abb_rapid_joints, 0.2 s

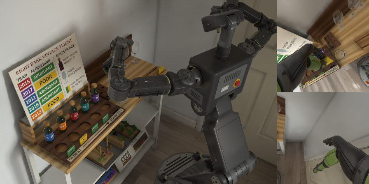R joints 103 78 -61 129 -96 104 -119, 365 -331 331, 0 0 -100, 96 -27 0, 96, tips 15 -12 123, 21 106 124, 4 106 125, -13 107 122, -28 104 102. L joints 117 77 -104 115 84 -93 55, 392 372 215, -35 -3 -94, -89 -32 34, 1, tips 14 -39 124, 23 -55 125, 6 -55 125, -10 -42 56, -22 -41 51. Torso joints 432. Base. Camera -748 1101 1256, 60 -47 -65, -59 -81 4
T_ROB_R: MoveAbsJ [102.7,78.4,-61.4,129.4,-96.2,104.3,-118.7], vmax, fine, tool0;
T_ROB_R: g_MoveTo 96.0;
T_ROB_R: Set_thumb [15.0,-12.0,123.1];
T_ROB_R: Set_index [21.1,105.7,124.2];
T_ROB_R: Set_middle [4.0,106.3,125.3];
T_ROB_R: Set_ring [-12.5,106.7,121.6];
T_ROB_R: Set_little [-28.1,104.4,102.2];
T_ROB_L: MoveAbsJ [117.0,76.7,-103.9,115.5,83.6,-92.9,54.5], vmax, fine, tool0;
T_ROB_L: g_MoveTo 1.1;
T_ROB_L: Set_thumb [14.5,-39.1,124.0];
T_ROB_L: Set_index [23.2,-55.3,125.4];
T_ROB_L: Set_middle [6.0,-55.1,124.8];
T_ROB_L: Set_ring [-10.2,-42.0,56.1];
T_ROB_L: Set_little [-21.7,-41.0,51.0];
Set_torso [431.6];
Set_base [0.0,0.0,0.0];

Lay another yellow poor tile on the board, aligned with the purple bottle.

T_ROB_L: MoveAbsJ [112.7,81.4,-105.8,116.8,79.7,-89.3,51.8], vmax, fine, tool0;
T_ROB_L: g_MoveTo 0.4;
T_ROB_L: Set_thumb [15.9,-54.0,118.3];
T_ROB_L: Set_index [21.8,-47.8,122.7];
T_ROB_L: Set_middle [5.6,-48.3,121.6];
T_ROB_L: Set_ring [-10.4,-42.2,55.9];
T_ROB_L: Set_little [-21.2,-41.0,50.9];
Set_base [-0.1,0.1,0.0];
